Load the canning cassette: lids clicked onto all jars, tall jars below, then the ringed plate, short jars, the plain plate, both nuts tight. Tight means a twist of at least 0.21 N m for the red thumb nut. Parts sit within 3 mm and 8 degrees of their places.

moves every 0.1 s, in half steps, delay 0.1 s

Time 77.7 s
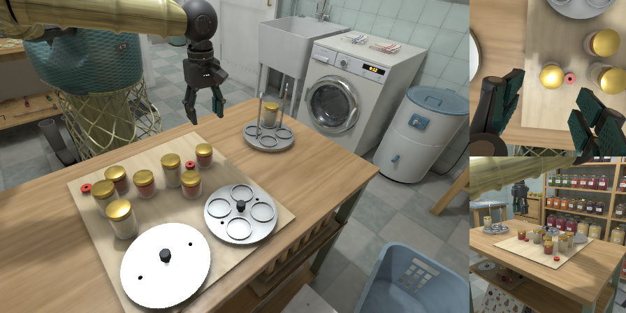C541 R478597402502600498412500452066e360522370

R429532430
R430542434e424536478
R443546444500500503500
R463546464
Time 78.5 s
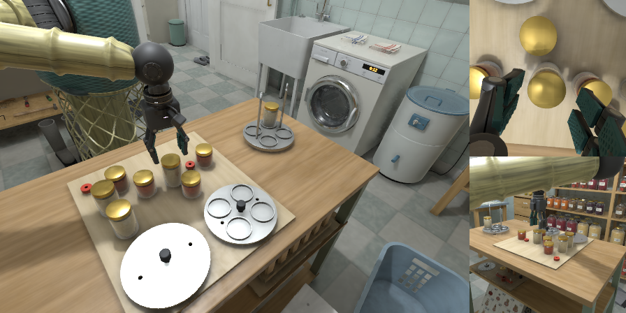C541 R459612383500600499413500451066e342531364

hold
R502514501
R500528503
R500534503
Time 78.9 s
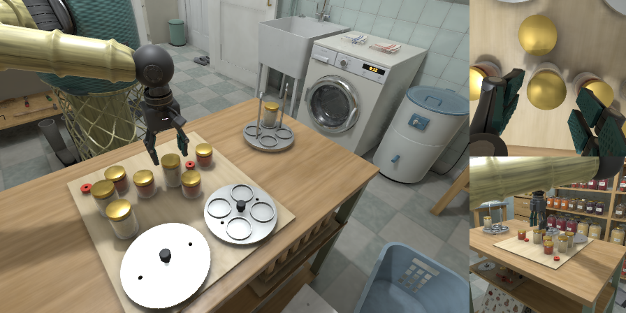C541 R459615383500600499413499452066e343532364

R502534501501500498500
R502532501
R500528500
R499514502
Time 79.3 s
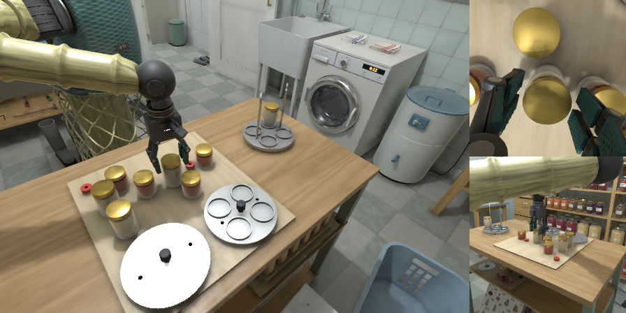C541 R459622383500600500413500452066e344535364

R499504502
hold
hold
R502498501500500500480
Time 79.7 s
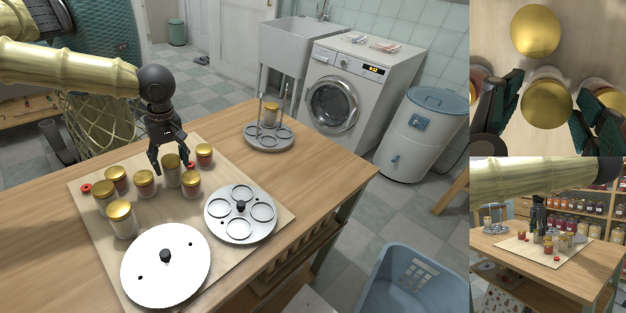C541 R459623383500600500413500452066e344535364

hold
hold
hold
R500486500
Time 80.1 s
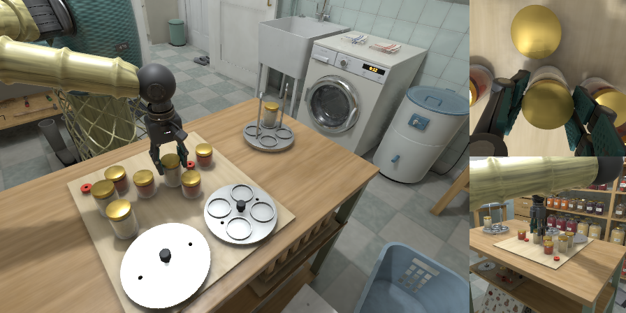C541 R459622383500600500413500452054e344535364

R500464500
R502434504
R505406507e495470506
R517396511e506466508
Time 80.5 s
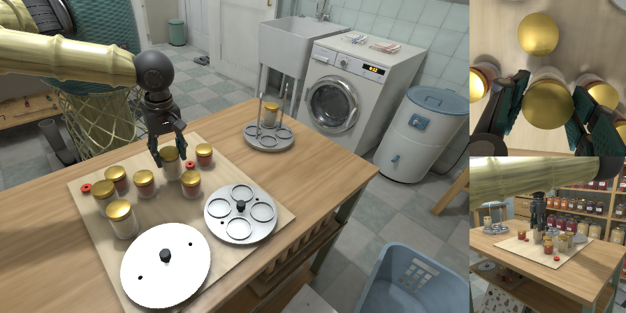C541 R459610383501600500413500452054e342530364

R532400521
R550414534
R566432545
R580448554
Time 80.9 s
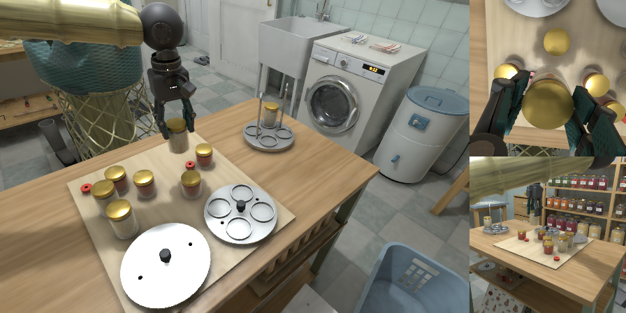C541 R469591390500600500412500452054e352522368

R586460556
R587468558500498500500
R587470558
R587470558
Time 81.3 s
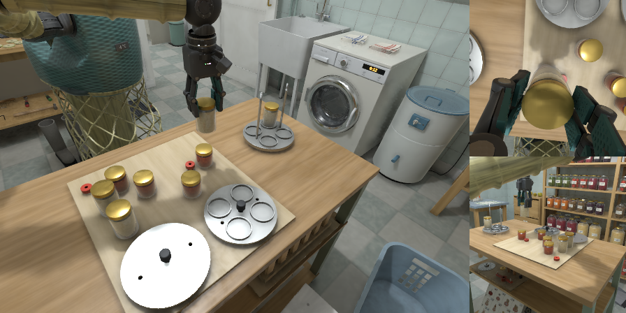C541 R488584402499600500413500451054e372516375

R586468556
R585468558
R586468559
R587470558498498499500
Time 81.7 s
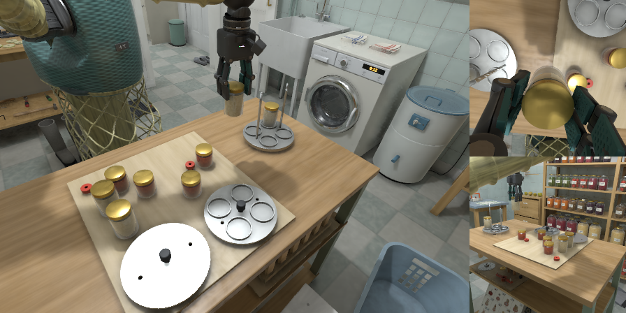C541 R507578414499600500413500451054e391513385

R587470558
R587470558
R587470558
R587470558
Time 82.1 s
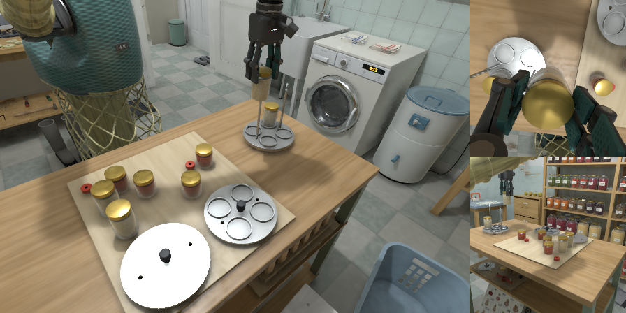C541 R527571427499600500413499450054e410511399

R587472558498498499500
R584488555
R581516553
R565550541
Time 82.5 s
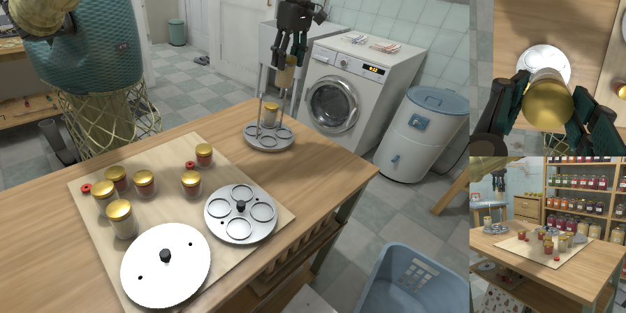C541 R545570439499600500414499449054e427514416

R539582525
R516600509
R503606500501500498500
R497608497
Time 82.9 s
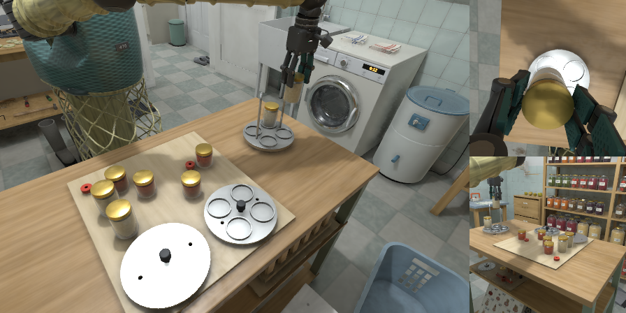C541 R551590443499600500414499449054e433525418

R497606497
R498590499
R499568502
R499538502
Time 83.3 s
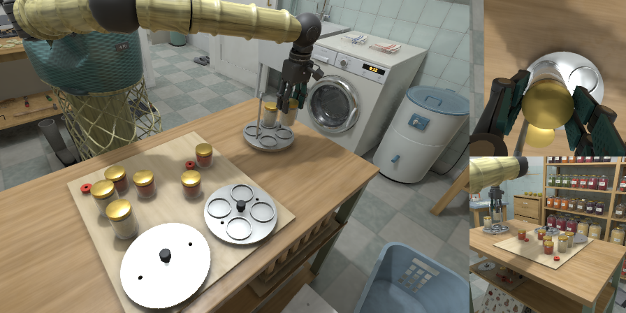C541 R551610442500600500414500449054e435535416

R499514502
hold
hold
R499510502
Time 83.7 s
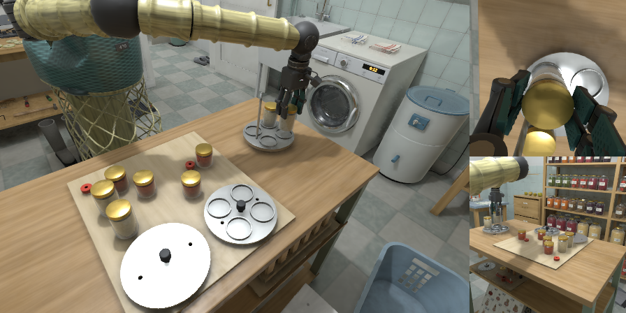C541 R550612443500600500414500449054e435536416

R497524503
R499530504
R499526502
R499520502
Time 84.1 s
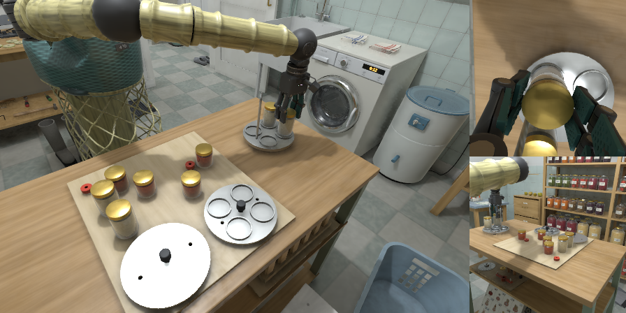C541 R550618443500600500414500449054e435539416

R499514502
R500508500
hold
hold
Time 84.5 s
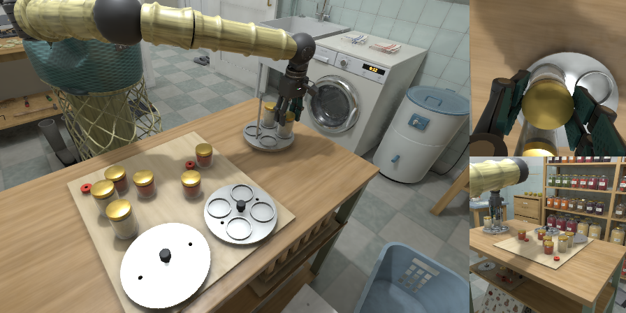C541 R550620443500600500414500449054e435540416

R500498500
hold
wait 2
R500500500500500500510
R500500500500500500508
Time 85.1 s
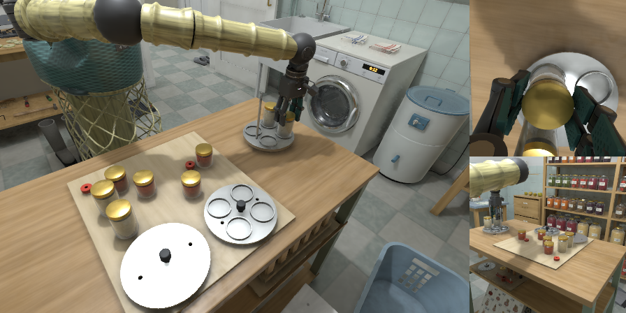C541 R550620443500600500414500449056e435540416

hold
hold
R499492502
R499472502
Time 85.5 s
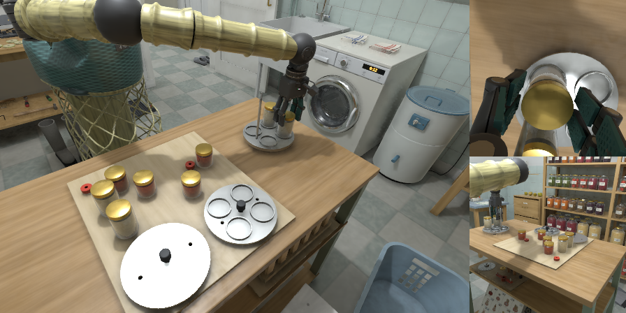C541 R550619443500600500414500449062e435539416

R500444500
R500416500
R497400500
R496392499
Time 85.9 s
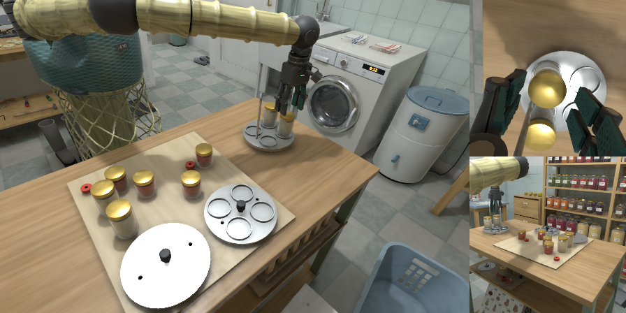C541 R550603443500600500414500449062e434531416

R488398490500498500503
R469410471
R449436452
R431472437497500500500
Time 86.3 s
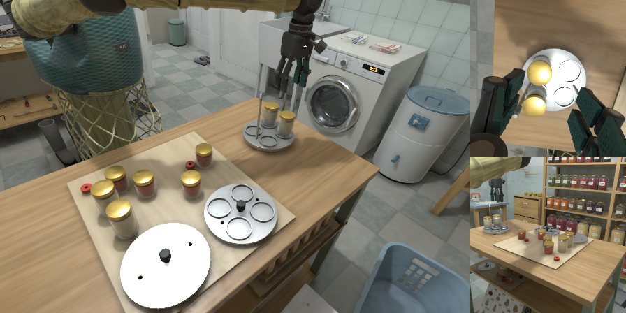C541 R544584437501600500414500449065e426521411

R423500430
R421516429
R423522427500498500500
R421524429498498499500
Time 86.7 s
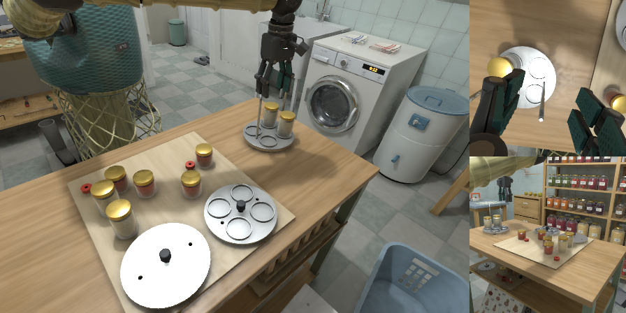C541 R527586422501600498415500448065e410519395

R421522429
R421522429
R421524429499498502500
R423522430497498500500
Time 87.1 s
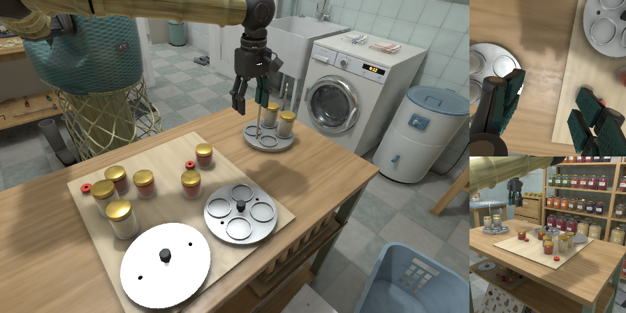C541 R510591406502600497415500447065e392520382

R423520430
R423522430498500499500
R423522430
R423522430499500502500
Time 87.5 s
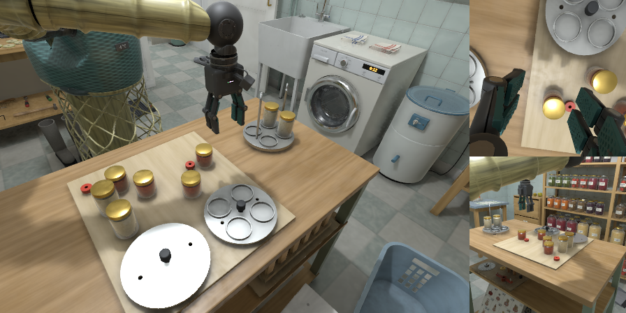C541 R493596391503600496415501447065e373523373

R423522430497498500500
R423522430
R423520430
R423522430497500500500
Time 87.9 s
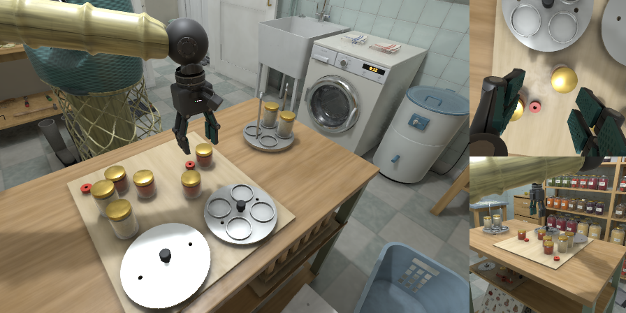C541 R476601375504600495416500446065e355526367

R423522430
R424522431497498500500
R423522430
R422522432498498499500
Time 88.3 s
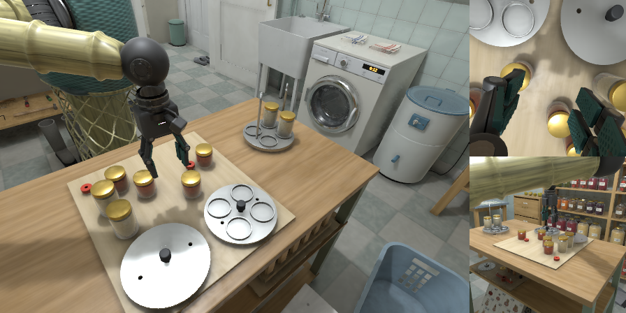C541 R459606360504600493416500445065e337530364

R424520431
R426520433498500499500
R432520438497500500500e434530497
R446516452e452526499
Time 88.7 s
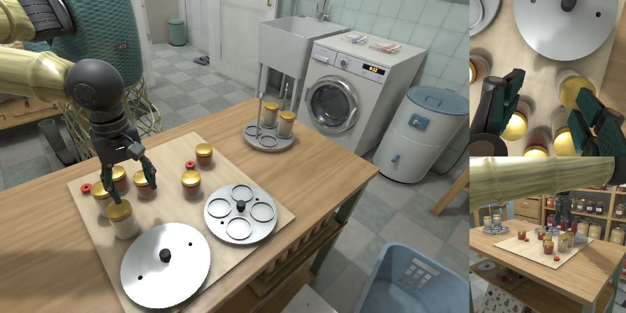C541 R442611345506600492417500444065e321536363

R466510469e467512501
R485502487e486502501
hold
hold
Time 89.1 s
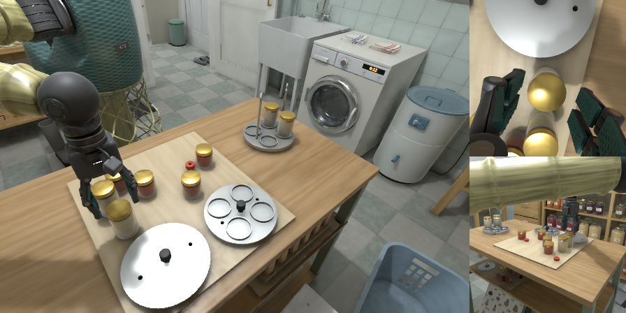C541 R437612341505600492417500444065e317538363

hold
hold
hold
R503498503
hold
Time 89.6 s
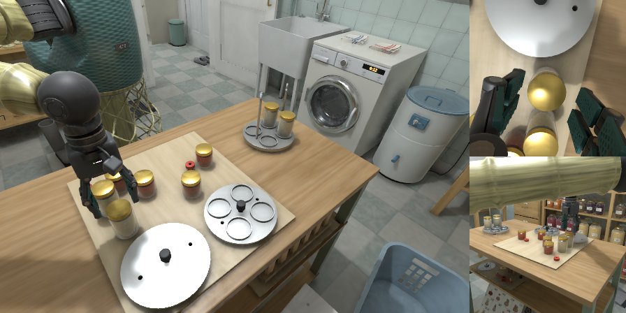C541 R437612341505600492417500445065e317537363

hold
hold
R499512502498500499500
R499526502
R499534502
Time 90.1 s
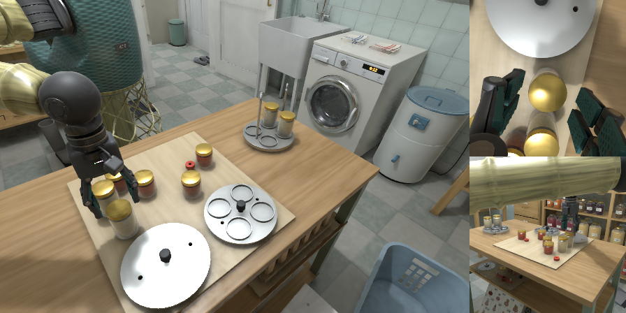C541 R437614341506599491417500444065e317538363

R502536501
R502534501
R499526502
R499514502
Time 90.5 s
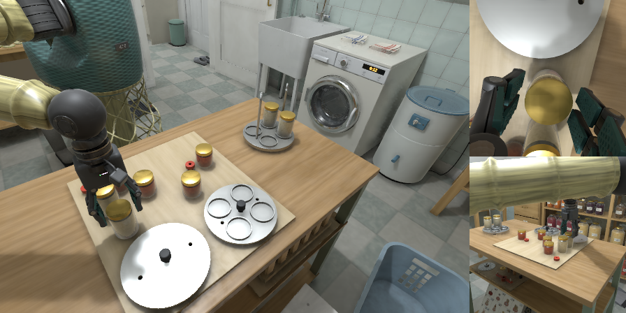C541 R438622341505599491417500445065e318540363

hold
hold
hold
R502498501500500500481
hold
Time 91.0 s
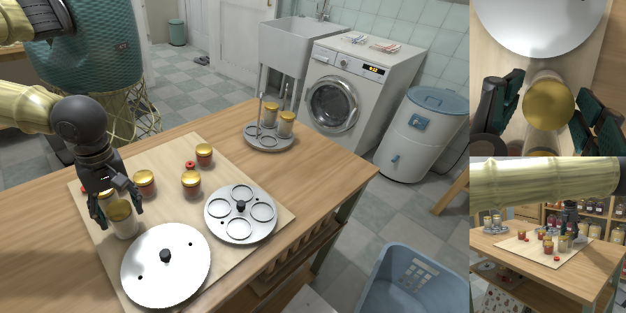C541 R437623341506599491417500445065e318540363

hold
hold
R502488504
R505466509500500500491
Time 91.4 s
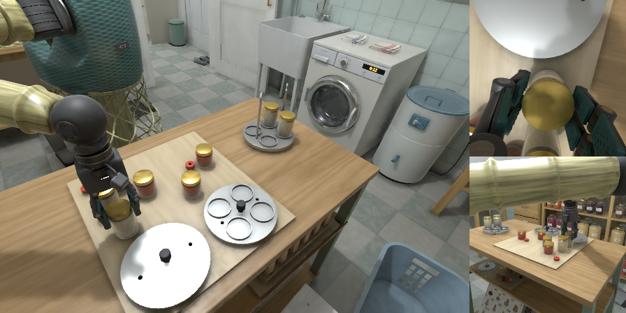C541 R437623341506599491417500445054e318540363

R519442524500498500500
R535426545500496500500
R548430564500496500500
R558440574500496500500
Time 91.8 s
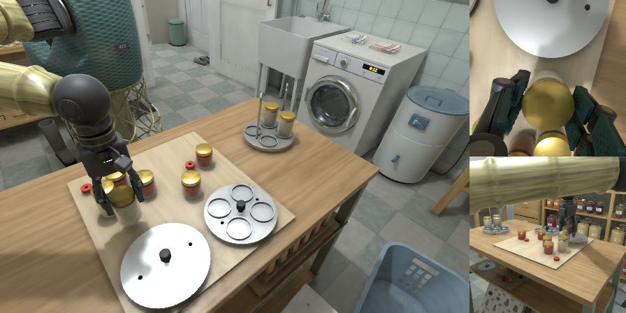C541 R443610347506599492418500443054e322534363

R561452577500494500500e554472504
R562454578500494500500e559476505
R561456580500494500500
R561454580500494500500
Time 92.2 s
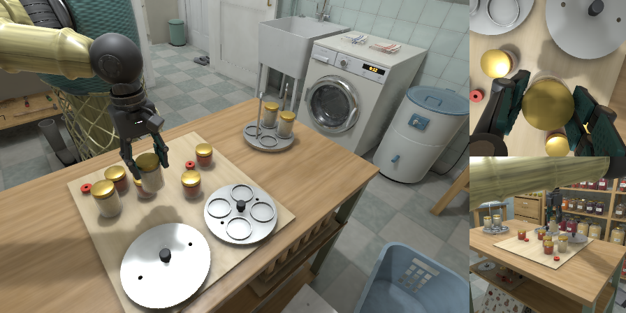C541 R456600364506599492420500440054e335528364

R561456580500494500500
R561456580500494500500
R562456578
R562456578500496500500
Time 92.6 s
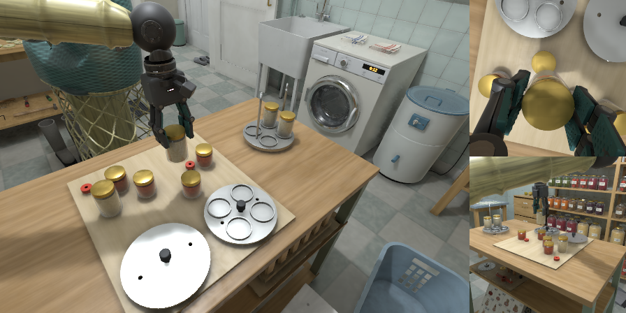C541 R470591381506599492423500437054e350520368

R561456580500494500500e569474521
R561456580500494500500
R562456578501494498500
R562456578501494498500
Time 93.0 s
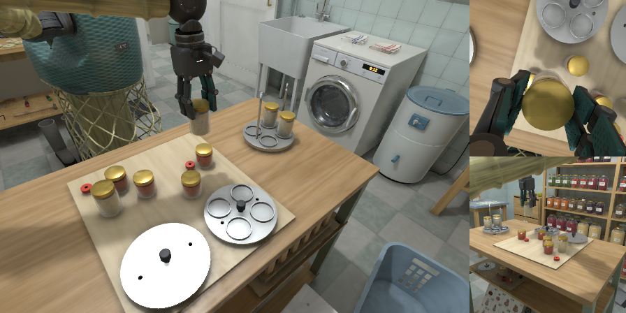C541 R483582398506599492425499434054e365514373

R561456580500494500500
R561458580500494500500
R561458580500494500500
R562456578498494499500
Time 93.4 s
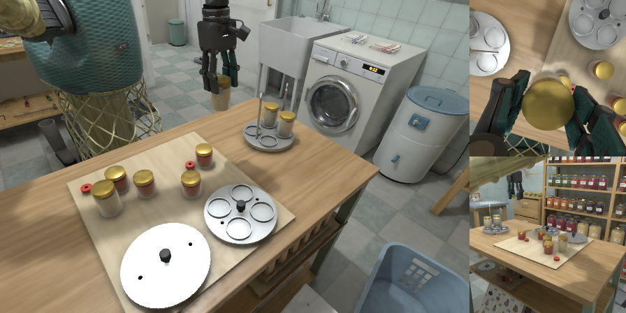C541 R497573415507600493428500430054e381508382

R562456578500496497500
R561456580501496498500
R561462580500494500500
R562476581500494500500
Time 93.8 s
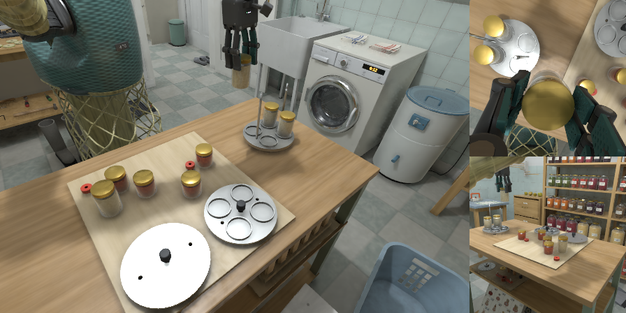C541 R510564432507600493431500428054e397503393

R556508573498494499500
R543552554
R526586532501498498500
R509602511
